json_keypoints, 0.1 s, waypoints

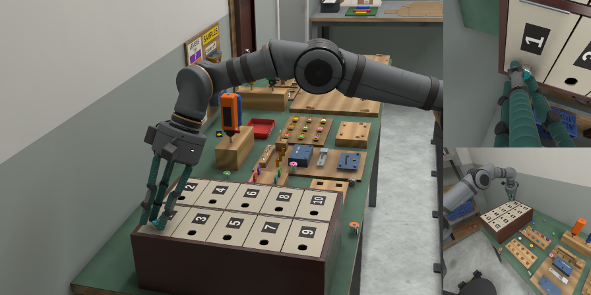R 794 239 160, 28 37 -88, -54 -70 -47, 28. Base. Camera 315 1107 755, 31 -85 -41, -95 -32 -6
{"arm": {"points": [760.4, 194.4, 266.2, 806.4, 256.1, 171.1, 780.8, 222.6, 148.9]}, "base": [0.0, 0.0, 0.000]}

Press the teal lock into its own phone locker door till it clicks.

{"arm": {"points": [760.2, 194.1, 262.9, 805.9, 255.1, 167.4, 781.5, 223.1, 146.1]}, "base": [0.0, -0.3, 0.000]}
